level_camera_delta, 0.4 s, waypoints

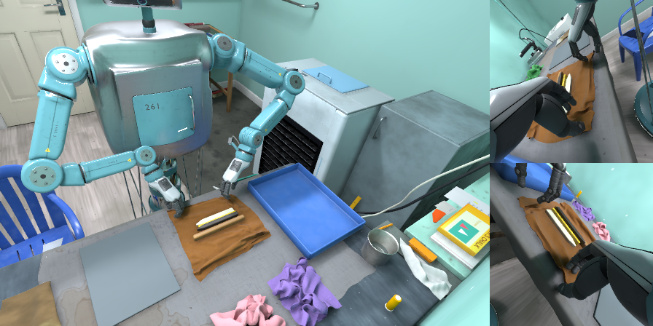R -187 798 671, 5 100 -3, 76 -6 -64, 32, tips 15 23 124, 21 70 125, 4 71 125. L 12 766 753, 0 100 0, 47 0 88, 36, tips 15 -21 125, 22 -72 125, 4 -72 125. Base. Camera 814, 6 64 77, 100 -9 0

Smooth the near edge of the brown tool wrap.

R504502497499500499487t501509499i500495499m500496499 L500500500500501500501t500500499i500500501m500500500 B500500500
